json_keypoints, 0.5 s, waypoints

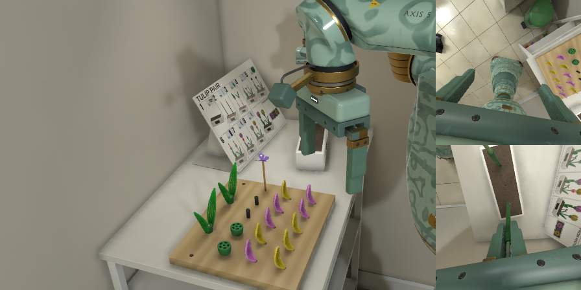R 6 -731 250, -1 1 -100, 82 -57 -1, 9. L 445 64 471, 0 0 -100, 0 -100 0, 110. Base. Camera 756 550 817, -26 -85 -47, -94 34 -10
{"right": {"points": [6.4, -731.9, 370.2, -6.1, -722.4, 250.3, 17.6, -738.9, 250.0]}, "left": {"points": [445.5, 63.8, 591.0, 445.4, -1.1, 471.0, 445.3, 128.9, 471.0]}, "base": [0.0, 0.0, 0.000]}

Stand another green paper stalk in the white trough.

{"right": {"points": [8.6, -731.4, 361.8, -2.0, -727.3, 241.9, 14.4, -738.8, 241.7]}, "left": {"points": [445.6, 64.0, 590.9, 445.7, -1.0, 470.9, 445.6, 129.0, 470.9]}, "base": [0.2, -0.1, 0.001]}
